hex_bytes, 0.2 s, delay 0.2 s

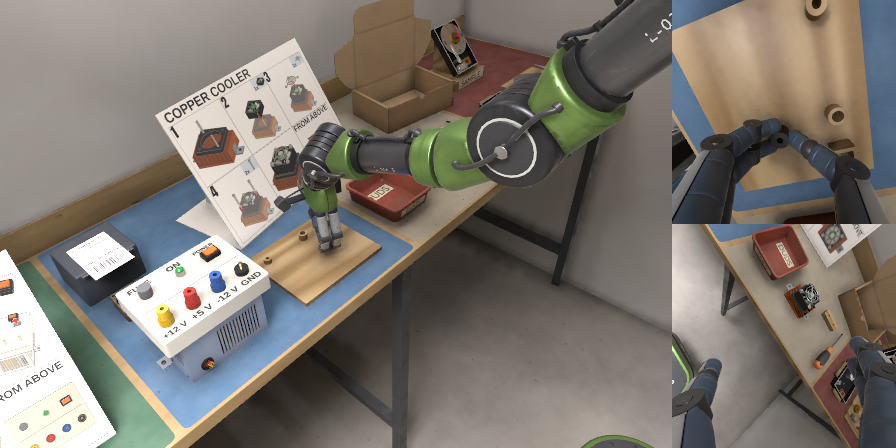R 365 486 888, -44 81 39, -21 -51 83, 126, tips 0 -75 146, 12 74 147, -12 74 147. L -67 674 788, 2 100 -5, -39 5 92, 7, tips 0 12 145, 12 -12 146, -12 -12 147. Base. Camera 703, -4 63 78, 100 7 0

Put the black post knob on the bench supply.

8008008008008008000008008008008008008008008008008117E86FA8037F979DFFF800800800800800800800800800800800800
